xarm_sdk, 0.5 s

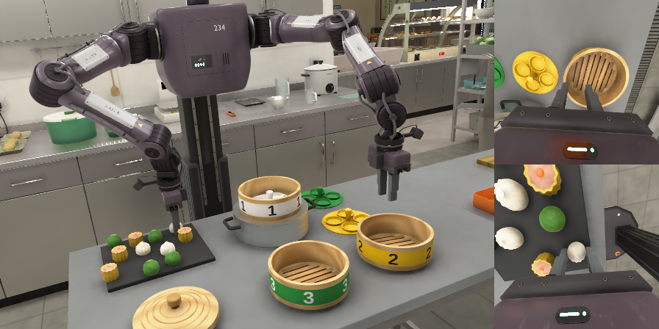R 272 -212 34, 0 0 -100, -100 9 0, 35. L 617 277 144, 0 0 -100, 100 -10 0, 33. Base. Camera 1375 -390 584, -88 34 -33, 38 92 -8
right.set_servo_cartesian([272.2, -212.1, 33.8, 179.9, 0.0, -95.4])
right.set_gripper_position(274)
left.set_servo_cartesian([617.3, 276.8, 143.6, 179.9, 0.2, 84.5])
left.set_gripper_position(252)
base.move(0.0, 0.0, 0.0)

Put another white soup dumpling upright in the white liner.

right.set_servo_cartesian([274.3, -210.3, 71.5, 179.9, 0.1, -94.9])
right.set_gripper_position(273)
left.set_servo_cartesian([617.1, 276.6, 143.8, 179.9, 0.2, 84.5])
